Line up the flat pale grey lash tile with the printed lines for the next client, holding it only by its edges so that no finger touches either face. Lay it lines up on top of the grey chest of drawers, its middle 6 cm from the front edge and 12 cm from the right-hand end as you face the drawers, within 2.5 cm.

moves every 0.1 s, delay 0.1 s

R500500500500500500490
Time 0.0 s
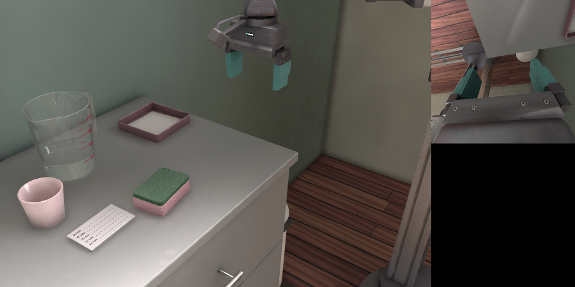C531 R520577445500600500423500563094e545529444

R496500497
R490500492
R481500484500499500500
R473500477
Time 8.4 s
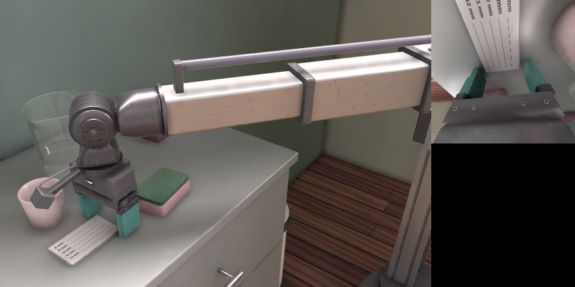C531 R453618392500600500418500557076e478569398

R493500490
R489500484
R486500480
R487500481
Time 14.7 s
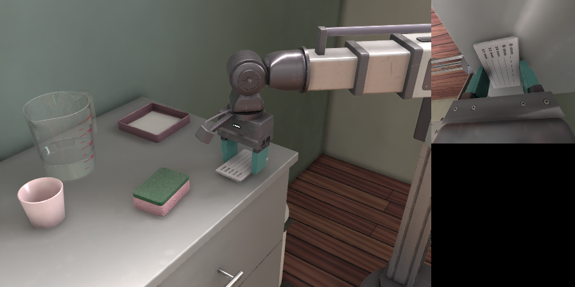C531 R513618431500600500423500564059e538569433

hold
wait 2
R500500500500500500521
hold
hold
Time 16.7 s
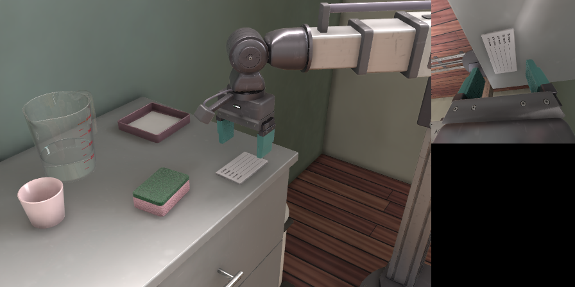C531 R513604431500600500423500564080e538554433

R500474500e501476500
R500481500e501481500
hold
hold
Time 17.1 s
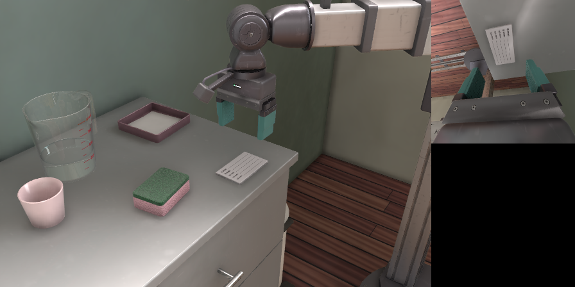C531 R513595431500600500423500564080e538546433

hold
hold
hold
hold
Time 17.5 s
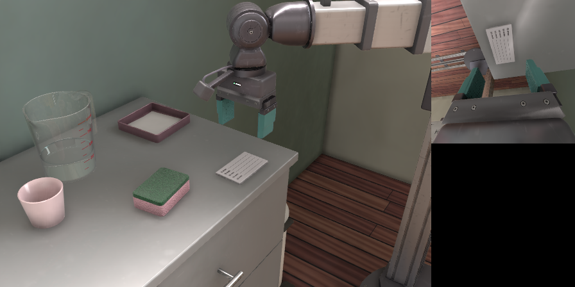C531 R513595431500600500423500564080e538546433

hold
hold
hold
hold
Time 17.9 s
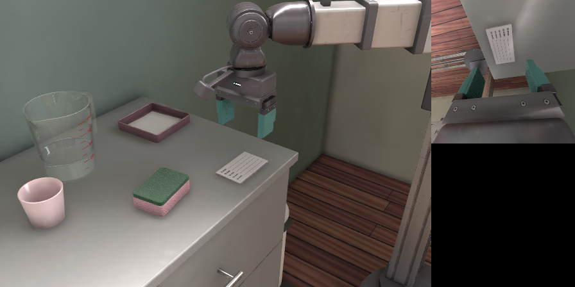C531 R513595431500600500423500564080e538546433

hold
hold
hold
hold
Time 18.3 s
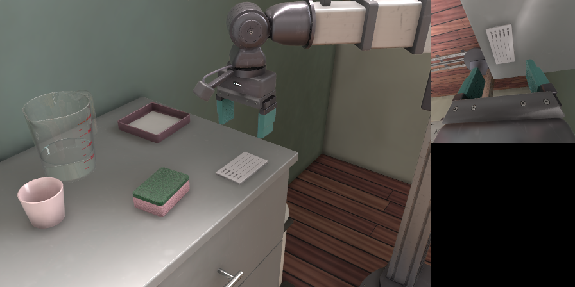C531 R513595431500600500423500564080e538546433

done
